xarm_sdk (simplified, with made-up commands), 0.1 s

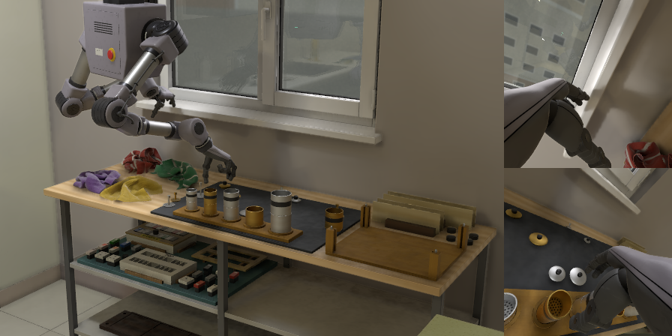R 173 -309 167, 0 0 -100, 98 -22 0, 77, tips 14 1 124, 25 93 125, 5 92 125, -11 40 66, -27 37 59. L 380 338 286, 21 55 -81, -94 -10 -31, 96, tips 15 12 123, 26 -105 124, 5 -106 125, -16 -106 122, -40 -102 103. Base. Camera -1422 -2331 970, 63 72 -28, 76 -65 1
right.set_servo_cartesian([173.1, -308.5, 167.0, -179.7, -0.1, 77.3])
right.set_gripper_position(680)
right.move_thumb(14.4, 0.7, 124.2)
right.move_index(24.7, 92.7, 125.3)
right.move_middle(5.0, 92.4, 124.8)
right.move_ring(-11.3, 39.8, 66.2)
right.move_little(-27.0, 37.1, 59.1)
left.set_servo_cartesian([379.9, 338.5, 285.6, -158.7, 30.2, -72.9])
left.set_gripper_position(850)
left.move_thumb(15.0, 12.0, 123.1)
left.move_index(25.9, -105.4, 124.4)
left.move_middle(5.0, -106.2, 125.3)
left.move_ring(-16.1, -106.3, 121.7)
left.move_little(-39.7, -102.0, 103.2)
base.move(0.0, 0.0, 0.0)

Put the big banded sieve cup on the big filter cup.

right.set_servo_cartesian([206.9, -355.0, 172.0, -179.7, -0.1, 75.3])
right.move_thumb(14.6, 0.7, 124.3)
right.move_index(24.8, 93.0, 125.3)
right.move_middle(5.0, 92.0, 124.8)
right.move_ring(-11.3, 39.8, 66.3)
right.move_little(-27.2, 37.1, 59.2)
left.set_servo_cartesian([380.2, 337.3, 285.4, -158.8, 30.2, -72.9])
base.move(0.1, -0.1, 0.0)
